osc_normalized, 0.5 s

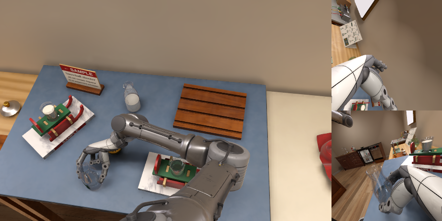R 421 -25 57, -71 33 -63, 43 90 -1, 52, tips 13 16 134, 26 84 136, 7 84 135, -11 47 60. L 551 350 654, 58 -80 -17, -72 -60 35, 104, tips 9 10 133, 25 -112 135, 6 -113 135, -11 -113 131. Camera 28 -282 996, 55 -2 -83, -11 -99 -5

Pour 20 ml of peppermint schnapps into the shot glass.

[0.000, 0.000, 0.000, 0.000, 0.000, 0.000, -0.16, -0.005, -0.057, 0.000, -0.001, 0.050, 0.001, 0.001, 0.050, 0.002, 0.000, 0.001, 0.007, 0.000, 0.000, 0.000, 0.000, 0.000, 0.000, -1.00, 0.000, 0.000, 0.000, 0.000, 0.000, 0.000, 0.000, 0.000, 0.000, 0.000, 0.000, 0.000]
